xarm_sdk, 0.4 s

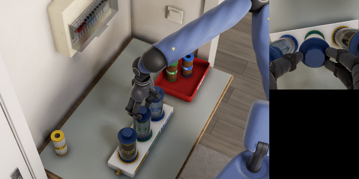R 572 73 1084, 1 0 -100, -27 96 0, 46, tips 0 -35 176, 15 34 178, -15 34 178. Camera -287 648 2472, 54 -34 -77, -55 -84 -1
arm.set_servo_cartesian([572.3, 72.7, 1084.1, -179.8, 0.7, -164.4])
arm.set_gripper_position(259)
arm.move_thumb(0.0, -35.3, 176.2)
arm.move_index(15.2, 33.6, 177.9)
arm.move_middle(-15.2, 33.7, 177.9)

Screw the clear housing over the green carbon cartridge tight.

arm.set_servo_cartesian([572.9, 74.5, 1083.8, -179.6, 0.4, -120.3])
arm.set_gripper_position(258)
arm.move_thumb(0.0, -35.4, 176.1)
arm.move_index(15.2, 32.9, 177.9)
arm.move_middle(-15.2, 33.4, 177.8)
